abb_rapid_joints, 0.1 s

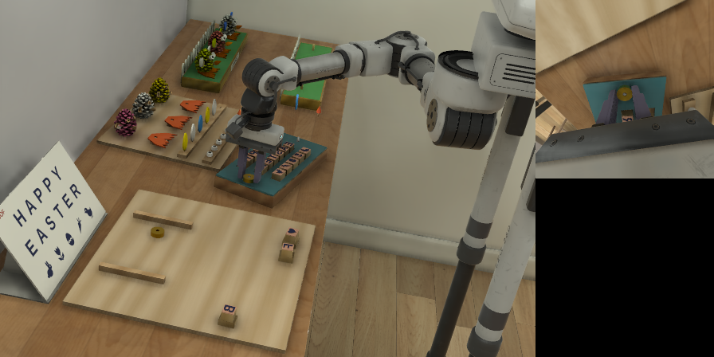R joints 80 88 -95 123 -95 87 -35, 623 -126 849, 0 0 -100, 98 -19 0, 25. Torso joints 631. Base. Camera 466 1363 1661, 7 -88 -48, -98 -15 13
MoveAbsJ [79.8,87.8,-95.1,123.1,-94.8,87.0,-35.5], vmax, fine, tool0;
g_MoveTo 25.4;
Set_torso [631.0];
Set_base [0.0,0.0,0.0];

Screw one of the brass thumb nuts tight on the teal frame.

MoveAbsJ [79.8,86.6,-95.1,122.9,-95.7,87.8,-8.6], vmax, fine, tool0;
g_MoveTo 17.4;
Set_torso [632.6];
Set_base [0.0,-0.1,0.0];
